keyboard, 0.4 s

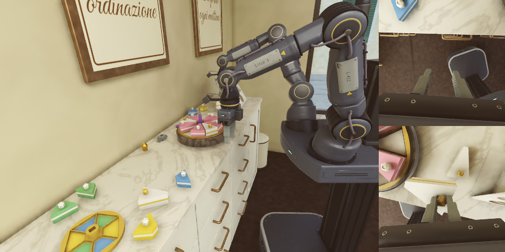R 189 343 1266, -1 100 1, 12 -1 99, 18. L 124 344 686, 0 100 0, 52 0 85, 42. Base. Camera 516, -3 38 92, 100 8 0

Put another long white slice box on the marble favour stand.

R> x4 B 73 87 -10.9
